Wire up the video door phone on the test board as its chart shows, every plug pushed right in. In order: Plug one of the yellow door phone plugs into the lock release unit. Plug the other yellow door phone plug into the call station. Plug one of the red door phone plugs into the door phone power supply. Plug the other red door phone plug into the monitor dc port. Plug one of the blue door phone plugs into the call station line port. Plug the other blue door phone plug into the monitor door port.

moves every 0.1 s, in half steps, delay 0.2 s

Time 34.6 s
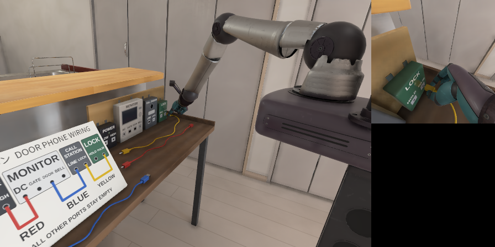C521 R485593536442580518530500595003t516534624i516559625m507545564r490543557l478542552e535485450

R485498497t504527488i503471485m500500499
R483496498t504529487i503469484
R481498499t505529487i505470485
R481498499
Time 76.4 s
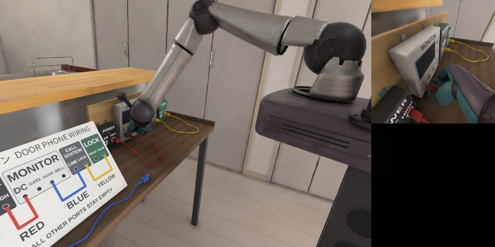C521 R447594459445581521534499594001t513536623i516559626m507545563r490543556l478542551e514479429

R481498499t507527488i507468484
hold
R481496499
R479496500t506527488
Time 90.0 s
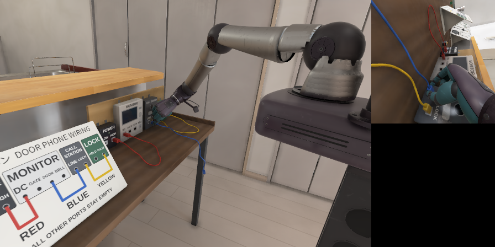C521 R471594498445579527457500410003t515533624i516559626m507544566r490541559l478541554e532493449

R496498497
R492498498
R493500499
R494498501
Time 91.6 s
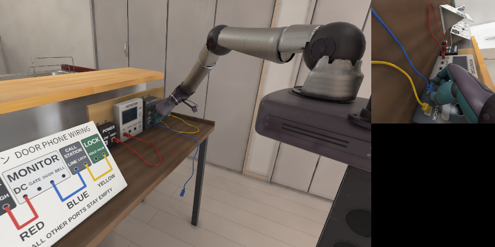C521 R469594499445579527457500410003t516534624i516559626m507545563r490543556l478542551e531494448

R495498503t501524491i505476490m500500501r500500501l501499501
R494498506t502529487i506470485
R492498507t502530487
R492498507m500500499r500500499l500500499
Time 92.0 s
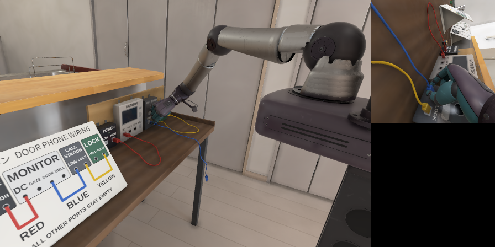C521 R469594499445579527457500410002t516535624i516558626m507545563r490543557l478542551e531495448

R492498507i506470485
R492496507
R490496508
R489496509
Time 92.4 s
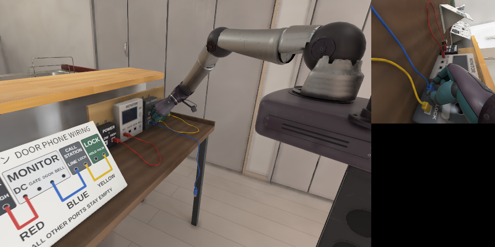C521 R468594500445579526457500410002t516535624i516558626m507545563r490543556l478541551e532497449

R487496510
R485496510501500502500
R485496510
R483498511
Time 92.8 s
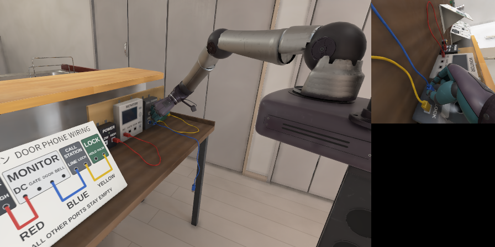C521 R467594500445579526457500410001t517535624i516559626m507545563r490543556l478541551e532498449

R483496511
R483498511
R486496512
hold
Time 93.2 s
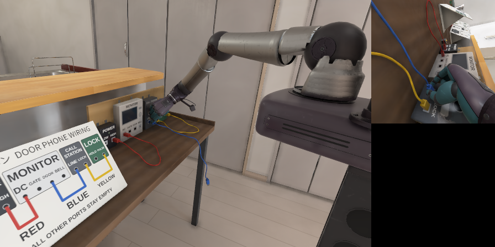C521 R466594501445579526458500409001t517536624i516559626m507545563r490543556l478541551e532500449

hold
hold
hold
hold
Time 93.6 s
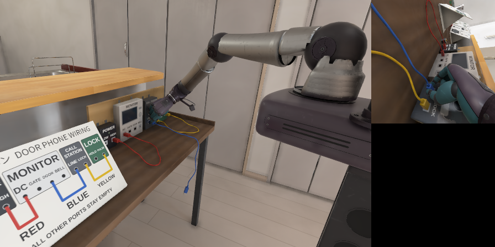C521 R466594501445580525458500409001t518536624i516560626m507545563r490543556l478541551e532501449

hold
hold
hold
hold
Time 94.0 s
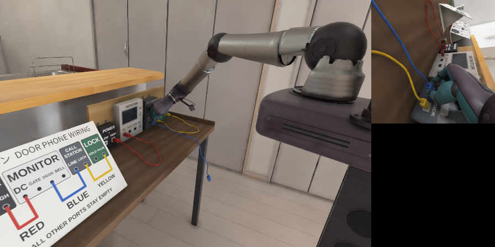C521 R466594501445580525458500409001t518536624i516560626m507545563r490543556l478541551e532501449

R490498508
R494498506
R500498500
R503498498
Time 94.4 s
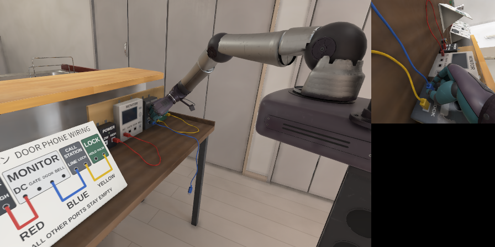C521 R466594501445580525458500409001t518536624i516560626m507545563r490543556l478541551e532500449

R507498496
hold
Rt502528487
R503498498t502525489i506471487l500501500
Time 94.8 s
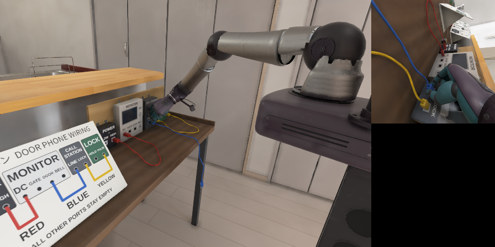C521 R466594501445579526457500410001t517536624i516559626m507545563r490543556l478541551e532498449

Rt501517494i504479492
Rt500512496i503484494
hold
Rt500515495i501482493
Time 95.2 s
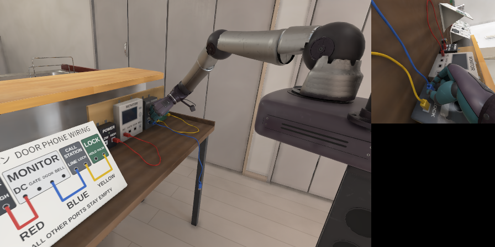C521 R466593501444579527457500410002t517536624i517560626m507545563r490543556l478542551e532498449

Rt501518493i503479492
Rt502521492i504477491
Rt502524490i505474489
Rt503526488i505471486
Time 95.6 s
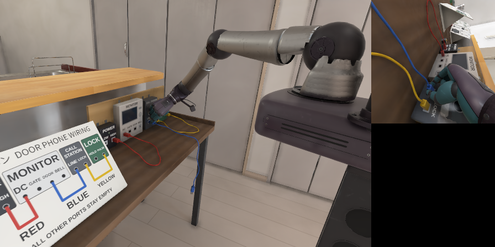C521 R466593501444579527457500410002t517535624i517560626m507545563r490543556l478542551e532498449

Rt503529486i505469484
hold
Rt503528487
hold
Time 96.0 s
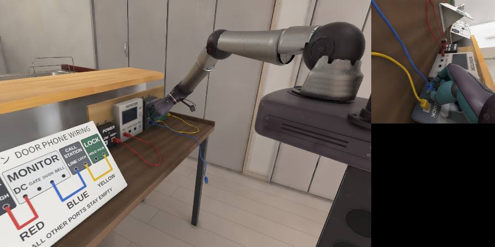C521 R467594501444579527457500410001t517536624i516559626m507545563r490543556l478542551e532498449

hold
hold
hold
hold
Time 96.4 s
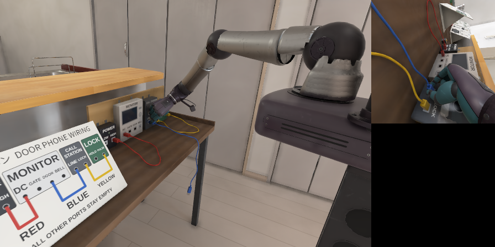C521 R467594501444579526457500410001t517536624i516559626m507545563r490543556l478542551e532498449

hold
hold
hold
hold
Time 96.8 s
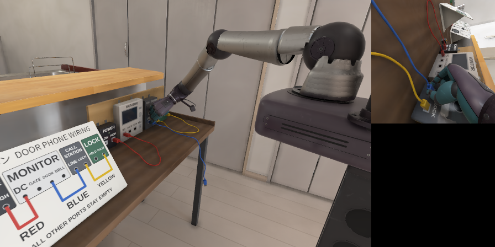C521 R467594501444579526457500410001t517536624i516559626m507545563r490543556l478542551e532498449

hold
hold
hold
hold
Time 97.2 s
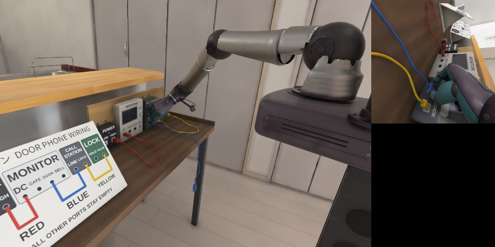C521 R467594501444579526457500410001t517536624i516559626m507545563r490543556l478542551e532498449

hold
hold
Rt504528487
hold
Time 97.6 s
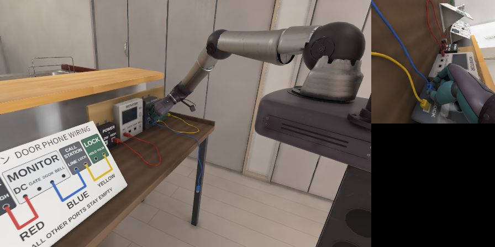C521 R467594501444579526457500410001t517536624i516559626m507545563r490543556l478542551e532498449

hold
hold
hold
hold
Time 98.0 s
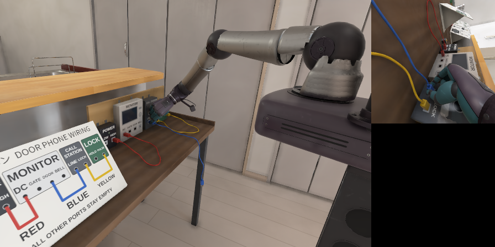C521 R467594501444579526457500410001t517536624i516559626m507545563r490543556l478542551e532498449

hold
hold
hold
hold
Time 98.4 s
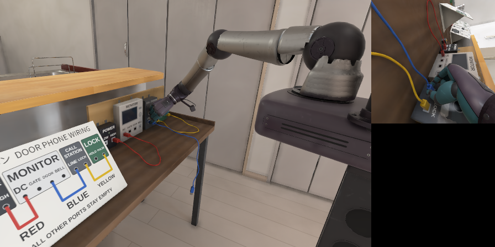C521 R467594501444579526457500410001t517536624i516559626m507545563r490543556l478542551e532498449

hold
hold
hold
hold
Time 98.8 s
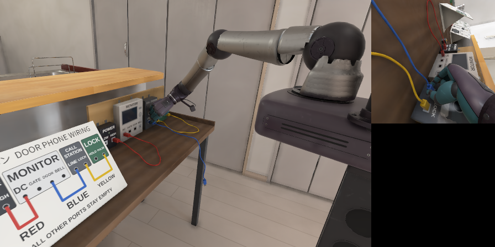C521 R467594501444579526457500410001t517536624i516559626m507545563r490543556l478542551e532498449

hold
hold
hold
hold
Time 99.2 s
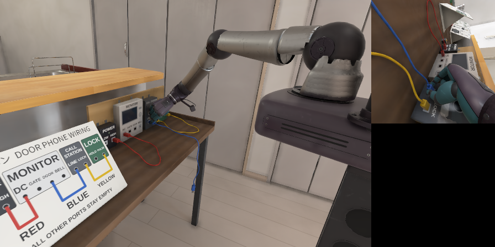C521 R467594501444579526457500410001t517536624i516559626m507545563r490543556l478542551e532498449

Rt505529487i506469485
hold
hold
hold
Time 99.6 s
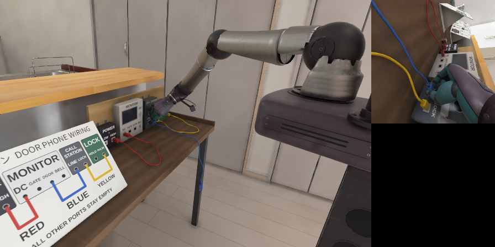C521 R466594501444579526457500410001t517536624i516559626m507545563r490543556l478542551e532498449

hold
hold
hold
hold
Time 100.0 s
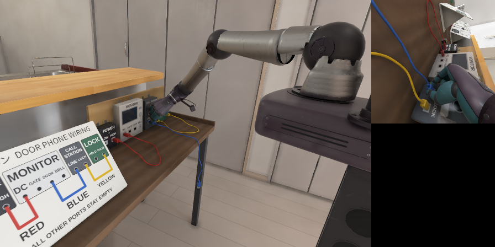C521 R466593501444579527457500410001t517536624i516559626m507545563r490543556l478542551e532498449

hold
hold
hold
hold
